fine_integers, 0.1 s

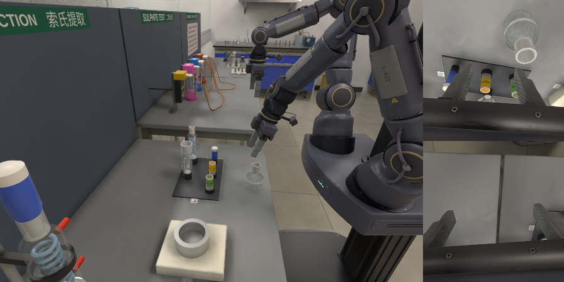R 338 -369 267, 0 0 -100, 0 100 0, 110. L 383 -70 140, 34 0 -94, 0 100 0, 58. Camera 548 650 561, -2 -88 -48, -100 1 1
33755,-36863,26732,3,-31396,-21,11000,38307,-7046,13994,-10,27943,-16,5826

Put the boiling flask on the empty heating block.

33756,-36868,26734,0,-31406,-5,11000,38132,-6673,14069,-14,27945,-13,5826
